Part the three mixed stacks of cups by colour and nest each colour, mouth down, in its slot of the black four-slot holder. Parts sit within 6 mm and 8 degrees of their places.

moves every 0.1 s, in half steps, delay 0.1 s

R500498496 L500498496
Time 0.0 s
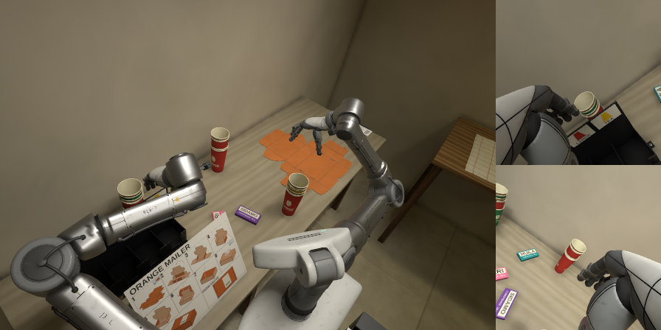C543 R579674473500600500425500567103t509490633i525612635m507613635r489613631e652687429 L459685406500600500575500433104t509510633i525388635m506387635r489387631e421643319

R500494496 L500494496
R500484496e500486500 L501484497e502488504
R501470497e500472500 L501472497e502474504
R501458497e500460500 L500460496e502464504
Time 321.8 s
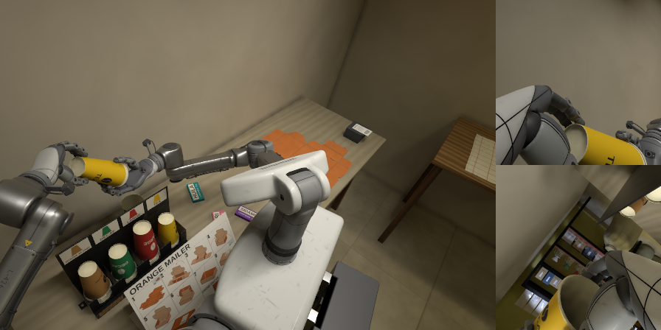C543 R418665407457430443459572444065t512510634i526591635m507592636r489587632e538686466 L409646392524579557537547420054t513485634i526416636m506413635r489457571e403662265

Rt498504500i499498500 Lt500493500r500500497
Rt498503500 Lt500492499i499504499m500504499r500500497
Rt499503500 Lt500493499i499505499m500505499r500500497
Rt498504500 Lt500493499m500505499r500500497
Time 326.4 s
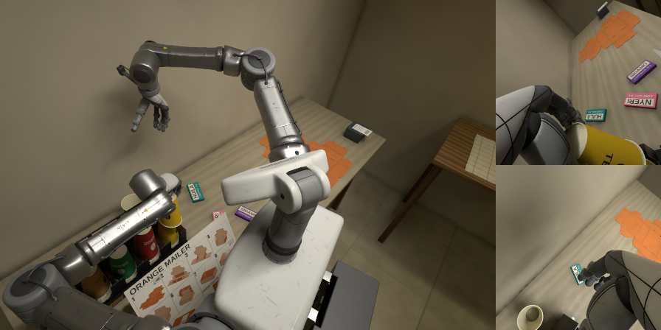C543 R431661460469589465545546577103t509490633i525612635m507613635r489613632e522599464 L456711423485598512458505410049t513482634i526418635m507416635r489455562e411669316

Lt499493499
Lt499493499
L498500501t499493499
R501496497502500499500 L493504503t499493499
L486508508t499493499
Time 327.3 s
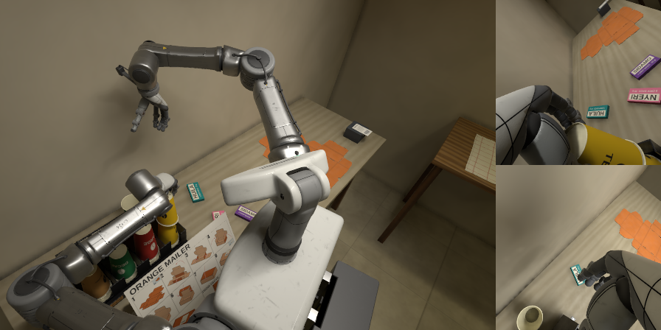C543 R431661461470589466546545577103t509490633i525612635m507613635r489613632e521599463 L451717427485598513458506410049t513482634i526418635m507416635r489455562e413672317

L499568498t499493499
L503570497t499493499
L503570497t499493499
L501570497t499493499
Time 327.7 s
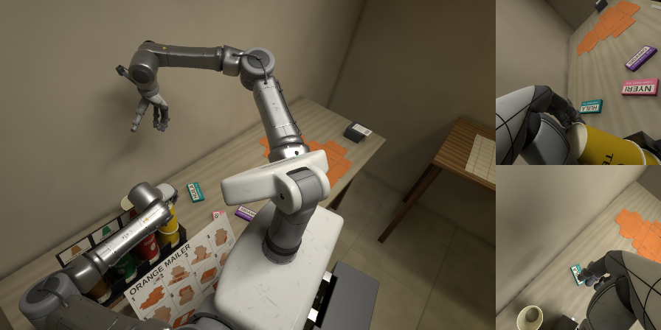C543 R431661461470589466546545577103t509490633i525612635m507613635r489613632e521599463 L451732427485598513458506410050t513482634i526417635m507415635r489455562e416681315

L501570497t499493499
L500562496t499492499
L500546496t499491499
L503530497t500491499
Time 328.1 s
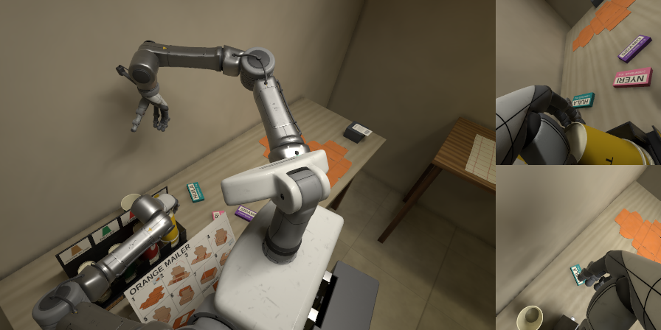C543 R431661461470589466546545577103t509490633i525612635m507613635r489613632e521599463 L451745427485598513458506410054t513485634i526416635m507414636r489455562e420689314

L503520497t500490499
L501510497t500490499
Lt500489499i499505499
Lt500489499
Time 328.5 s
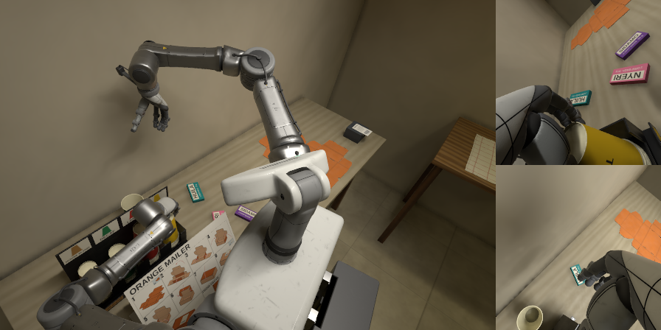C543 R431661461470589466546545577103t509490633i525612635m507613635r489613632e521599463 L451748427485598513458506410056t513486634i526415635m507413636r489455562e421690314

Lt500489499i499505500
Lt501489499i499506500
L501500497t500494500i500503500m500502500
Lt500499500i500500499m500501500
L501502497t500501500m500500499
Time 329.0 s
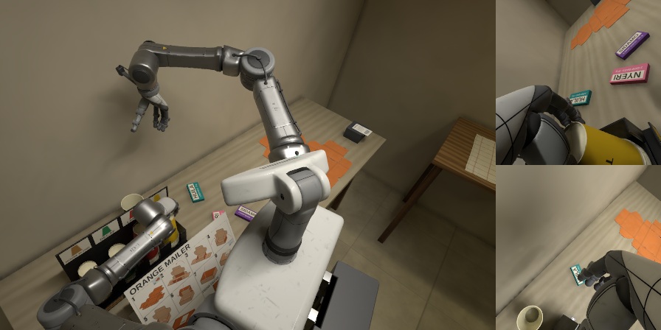C543 R431661461470589466546545577103t509490633i525612635m507613635r489613632e521599463 L451748427485598513458506410057t512487634i527415636m507412636r489455562e421690314

L501500497i500499500m500499500
L501496497
L501492497t500501500i500499500m500499500
R499502494 L501484497t499504500i500495500m500496500
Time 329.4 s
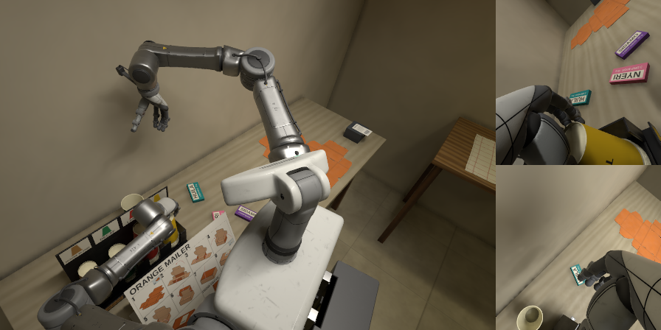C543 R431661461470589466546545577103t509490633i525612635m507613635r489613632e521599463 L451748427485598513458506410060t512488634i527413635m507411636r489455562e421690314

R496514491501502497500 L501472497t499508500i499491500m500493500r500501504
R488532488502504495500e465510490 L502456495i499491500m500493500r500501506
R475554483502504490500e444520484 L506438493t499503500r500501506
R463576477500506487500e425534479 L508420490r500501504e475450507
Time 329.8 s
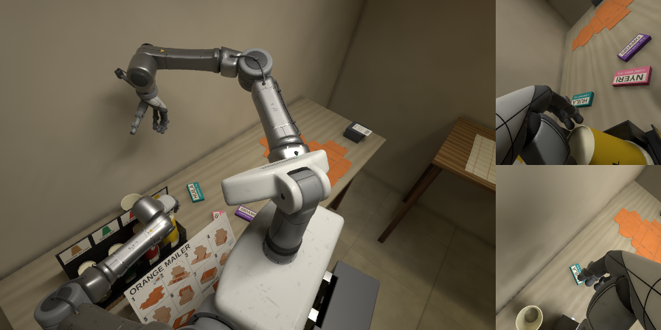C543 R429666459472590467548543576103t509490633i525612635m507613635r489613632e515600462 L452741427485598514458506410076t511496634i526404635m507404636r490456567e418686314

R457596473501508484500 L511408486r500501503
R454606472505508482500 L517396484
R458608471509506485500 L518386481
R463606471514502487500 L508380474501496497500
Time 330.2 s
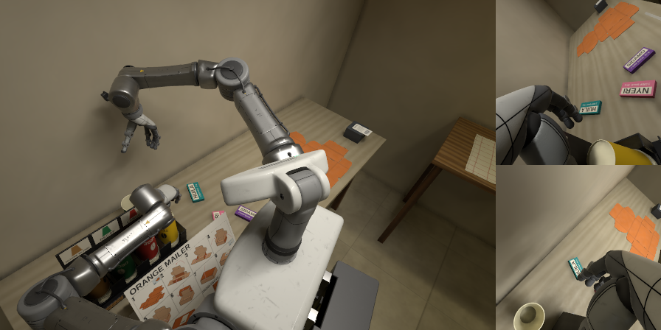C543 R420687455482593469557536574103t509490633i525612635m507613635r489613632e497611456 L454721424485598514458506410077t511496634i526403635m507403636r490457571e413674315

R470606472520498491500 L493380466503492492500
R474606472525494493500 L471386456509486485500
R479606472531490495500 L448394449511482482500
R482606475531488497500 L434402442514478478500
